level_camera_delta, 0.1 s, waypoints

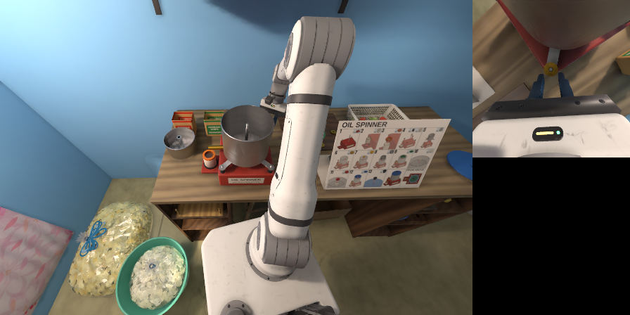R 146 542 585, -15 95 -26, -88 0 48, 28. Base. Camera 689, 0 80 60, 100 0 0

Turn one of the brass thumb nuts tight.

R481500474500500499501
